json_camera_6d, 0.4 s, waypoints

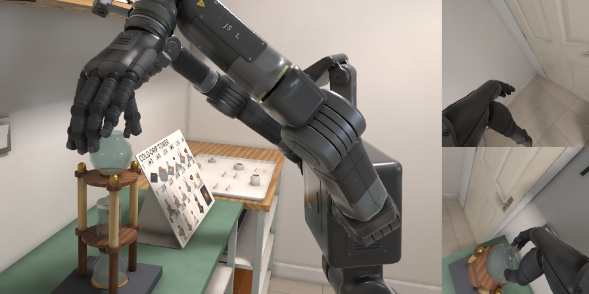R -240 -33 994, -8 97 23, -92 1 -38, 47, tips 15 13 124, 24 75 126, 6 75 126, -10 43 56, -22 42 51. L -148 -18 603, -6 97 23, 44 -18 88, 96, tips 15 12 123, 21 -106 124, 4 -106 125, -13 -107 122, -28 -104 102. Base. Camera 597, 6 -97 -23
{"right": {"position": [-0.240, -0.033, 0.994], "rotation": [0.371, 0.243, -0.896, -0.925, 0.010, -0.381], "gripper": 0.047, "thumb": [0.015, 0.013, 0.124], "index": [0.024, 0.075, 0.126], "middle": [0.006, 0.075, 0.126], "ring": [-0.010, 0.043, 0.056], "little": [-0.022, 0.042, 0.051]}, "left": {"position": [-0.148, -0.018, 0.603], "rotation": [-0.895, -0.158, 0.417, 0.441, -0.179, 0.879], "gripper": 0.096, "thumb": [0.015, 0.012, 0.123], "index": [0.021, -0.106, 0.124], "middle": [0.004, -0.106, 0.125], "ring": [-0.013, -0.107, 0.122], "little": [-0.028, -0.104, 0.102]}, "base": [0.000, 0.000, 0.000]}

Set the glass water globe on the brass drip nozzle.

{"right": {"position": [-0.240, -0.033, 0.994], "rotation": [0.372, 0.243, -0.896, -0.924, 0.011, -0.381], "gripper": 0.054, "thumb": [0.015, 0.010, 0.125], "index": [0.024, 0.078, 0.126], "middle": [0.006, 0.078, 0.126], "ring": [-0.011, 0.043, 0.056], "little": [-0.022, 0.042, 0.051]}, "left": {"position": [-0.149, -0.017, 0.602], "rotation": [-0.895, -0.157, 0.417, 0.441, -0.177, 0.880], "gripper": 0.096, "thumb": [0.015, 0.012, 0.123], "index": [0.021, -0.106, 0.124], "middle": [0.004, -0.106, 0.125], "ring": [-0.013, -0.107, 0.122], "little": [-0.028, -0.104, 0.102]}, "base": [0.000, 0.000, 0.000]}
